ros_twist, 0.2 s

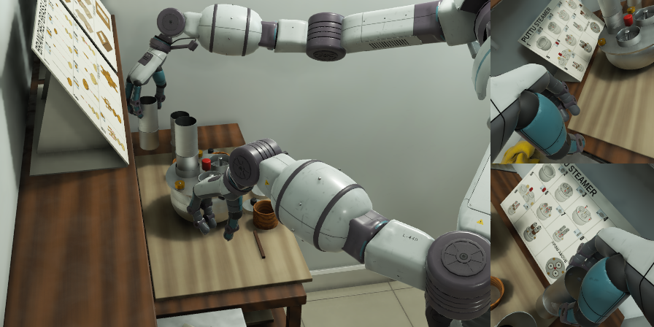R 951 -261 198, 0 -1 -100, 67 75 -1, 49, tips 21 23 153, 34 92 154, 9 92 154. L 660 304 205, 0 0 -100, -87 49 0, 33, tips 22 -31 153, 34 -84 155, 9 -84 154. Base. Camera 452 1608 1174, 10 -85 -52, -99 -12 1

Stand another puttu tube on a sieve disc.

right_twist: {linear: {x: -0.069, y: 0.079, z: 0.196}, angular: {x: 0.00, y: 0.00, z: 0.00}}
right_gripper: {position: 0.035}
right_thumb: {thumb_x: 0.000, thumb_y: 0.000, thumb_z: 0.000}
right_index: {index_x: 0.000, index_y: 0.000, index_z: 0.000}
right_middle: {middle_x: 0.000, middle_y: 0.000, middle_z: 0.000}
left_twist: {linear: {x: 0.000, y: 0.000, z: 0.000}, angular: {x: 0.00, y: 0.00, z: 0.00}}
left_gripper: {position: 0.033}
left_thumb: {thumb_x: 0.000, thumb_y: 0.000, thumb_z: 0.000}
left_index: {index_x: 0.000, index_y: 0.000, index_z: 0.000}
left_middle: {middle_x: 0.000, middle_y: 0.000, middle_z: 0.000}
cmd_vel: {linear: {x: 0.000, y: 0.000}, angular: {z: 0.00}}
